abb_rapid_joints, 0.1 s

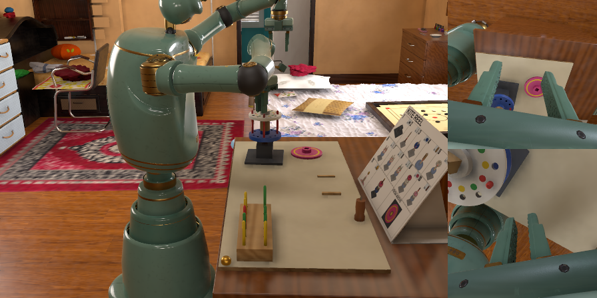R joints 101 28 -82 118 137 -119 86, 389 -75 239, 1 1 -100, 71 -71 0, 16. L joints 132 59 -100 96 160 -135 -8, 463 344 374, 1 0 -100, 99 -12 1, 52. Torso joints 311. Base. Camera 382 -1775 730, -7 93 -35, 100 6 -3
T_ROB_R: MoveAbsJ [101.0,28.0,-82.0,117.6,136.6,-119.1,85.5], vmax, fine, tool0;
T_ROB_R: g_MoveTo 15.5;
T_ROB_L: MoveAbsJ [131.8,58.6,-100.0,95.6,160.1,-135.5,-7.6], vmax, fine, tool0;
T_ROB_L: g_MoveTo 51.6;
Set_torso [311.1];
Set_base [0.0,0.0,0.0];

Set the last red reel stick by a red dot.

T_ROB_R: MoveAbsJ [98.8,37.1,-81.4,119.2,135.7,-120.3,78.6], vmax, fine, tool0;
